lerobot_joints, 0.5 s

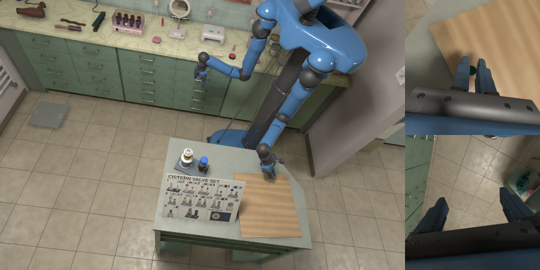R joints 34 -6 118 0 -112 -34, 335 -389 935, 0 0 -100, 0 100 0, 94. L joints 26 -7 109 -38 -100 -96, 296 473 922, -27 55 -79, 89 45 0, 16. Torso joints 772. Base. Camera 1170 714 2287, -38 -41 -83, -86 49 15
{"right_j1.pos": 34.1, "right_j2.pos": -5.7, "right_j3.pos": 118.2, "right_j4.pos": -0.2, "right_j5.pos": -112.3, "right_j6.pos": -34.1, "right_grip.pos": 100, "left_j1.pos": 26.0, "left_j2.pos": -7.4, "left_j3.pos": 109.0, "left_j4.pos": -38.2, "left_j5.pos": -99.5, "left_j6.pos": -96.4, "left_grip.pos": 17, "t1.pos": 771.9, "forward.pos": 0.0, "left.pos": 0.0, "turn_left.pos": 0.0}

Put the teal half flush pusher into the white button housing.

{"right_j1.pos": 34.2, "right_j2.pos": -5.8, "right_j3.pos": 118.3, "right_j4.pos": -0.2, "right_j5.pos": -112.3, "right_j6.pos": -34.2, "right_grip.pos": 100, "left_j1.pos": 11.4, "left_j2.pos": -1.1, "left_j3.pos": 112.5, "left_j4.pos": -38.0, "left_j5.pos": -108.6, "left_j6.pos": -98.7, "left_grip.pos": 0, "t1.pos": 772.0, "forward.pos": -0.1, "left.pos": 0.0, "turn_left.pos": 0.0}
